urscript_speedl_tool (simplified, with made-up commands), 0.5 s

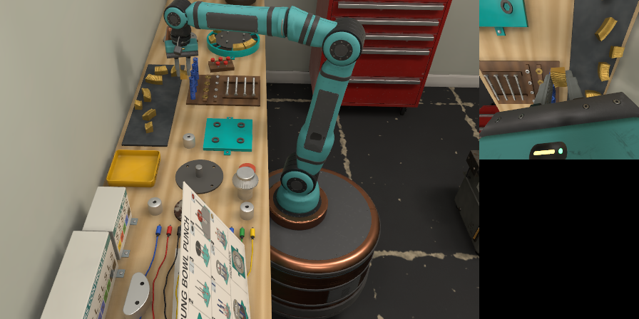R -198 905 1475, -1 100 -1, -98 -1 -20, 26. Camera 1061, 1 67 74, 100 -1 0

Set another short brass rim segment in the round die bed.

speedl(in_tool([-0.222, -0.167, -0.002, 0.00, 0.00, -0.24]), a=5)
rq_move(254)
